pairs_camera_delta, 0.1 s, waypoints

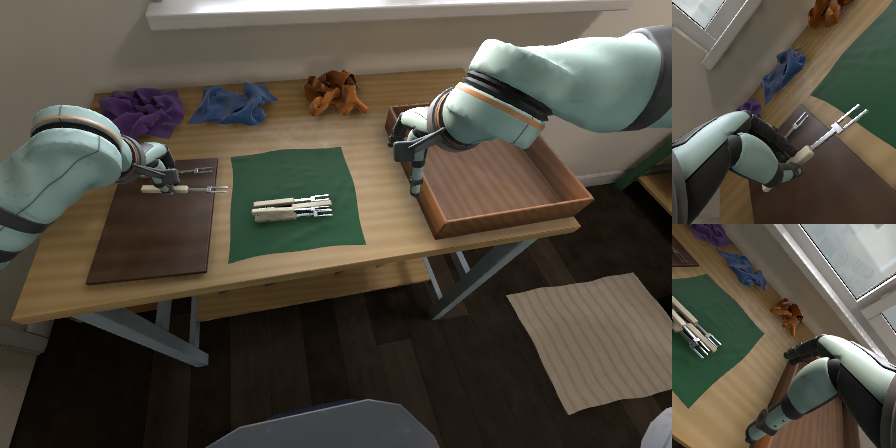R 101 -88 441, -5 54 84, -18 -83 53, 81, tips 13 -10 103, 18 89 104, 3 90 105. L -293 -69 533, -5 54 84, 13 84 -53, 8, tips 13 -27 105, 18 -47 106, 4 -49 105. Base. Camera 488, 5 -54 -84

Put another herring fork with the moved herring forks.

R: position x=+1 y=+0 z=+0 rotation rx=+0.1 ry=+0.0 rz=+0.0 | L: position x=+98 y=+2 z=+4 rotation rx=+0.0 ry=+0.1 rz=+0.0 grip=-8 thumb thumb_x=+2 thumb_y=-18 thumb_z=-6 index index_x=-1 index_y=+12 index_z=-5 middle middle_x=+0 middle_y=+5 middle_z=-2 | base forward=-1 left=-1 turn_left=+0.0
